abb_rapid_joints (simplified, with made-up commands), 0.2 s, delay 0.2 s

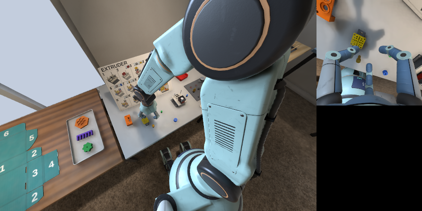R joints -26 15 128 -10 28 115, 311 159 852, 0 -1 -100, 16 -99 1, 54, tips 0 -35 147, 30 17 146, -30 17 147. Torso joints 221. Base. Head -17 61. Camera 38 191 1450, 46 -14 -88, -30 -95 0
MoveAbsJ [-25.8,14.9,128.2,-10.3,28.3,115.4], v10, fine, tool0;
g_MoveTo 53.8;
Set_thumb [0.0,-35.1,147.0];
Set_index [30.1,17.3,146.5];
Set_middle [-30.3,17.2,146.6];
Set_torso [220.7];
Set_base [0.0,0.0,0.0];
Set_head [-17.4,61.1];

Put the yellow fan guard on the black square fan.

MoveAbsJ [-31.1,21.0,126.7,-13.2,24.1,120.1], v150, fine, tool0;
g_MoveTo 54.2;
Set_thumb [0.0,-35.2,147.0];
Set_index [30.7,17.9,147.2];
Set_middle [-29.8,17.6,146.6];
